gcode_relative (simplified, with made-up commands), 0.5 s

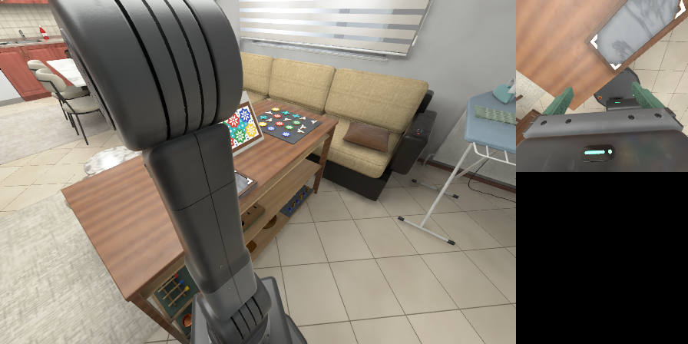R 418 132 226, 0 0 -100, 0 -100 0, 110. Base. Camera -87 -16 633, 75 -16 -64, -21 -98 0

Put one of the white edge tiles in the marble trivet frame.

G91 G1 X-0.2 Y-0.1 Z0.1
M100 (base) 19.6 -83.6 5.6
